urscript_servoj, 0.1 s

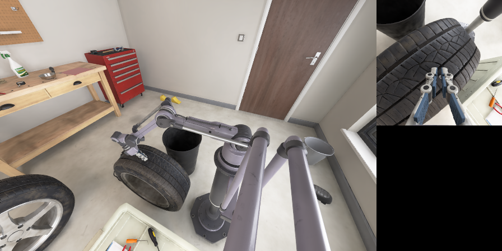R joints -12 81 132 -10 114 -43, 523 71 684, -36 -24 -90, -77 62 14, 8. Camera 37 403 1396, 33 -69 -64, -90 -43 0
servoj([-0.2083, 1.4063, 2.3082, -0.1768, 1.9818, -0.7546])
rq_move(236)

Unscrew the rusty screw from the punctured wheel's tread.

servoj([-0.2111, 1.4033, 2.3160, -0.1757, 1.9819, -0.7516])
rq_move(233)
